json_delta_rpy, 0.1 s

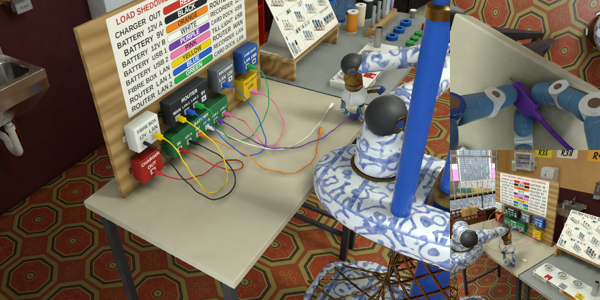R 265 -320 16, -1 -32 -95, 5 95 -32, 16, tips 0 -17 145, 15 7 145, -14 6 146. Base. Camera -273 1089 975, 52 -61 -60, -80 -60 -8

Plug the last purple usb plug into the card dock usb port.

{"arm": {"position": {"x": -0.4, "y": 0.0, "z": 3.2}, "rotation": {"roll": -0.4, "pitch": 0.1, "yaw": 0.0}, "grip": 0.00, "thumb": {"thumb_x": 0.0, "thumb_y": 1.0, "thumb_z": -0.7}, "index": {"index_x": -1.1, "index_y": -0.5, "index_z": -0.6}, "middle": {"middle_x": 1.1, "middle_y": -0.8, "middle_z": -1.1}}}
